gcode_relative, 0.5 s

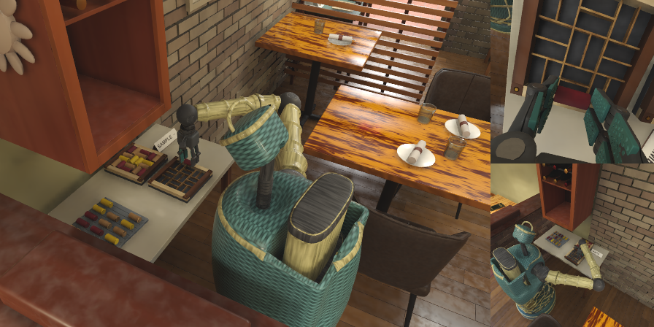R 578 -269 83, 0 0 -100, 100 10 0, 48. Base. Camera -338 755 1202, 40 -66 -64, -83 -55 5

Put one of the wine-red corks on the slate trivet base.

G91 G1 X-0.2 Y-1.5 Z-11.0 A0.0 B0.0 C0.0 S39.4
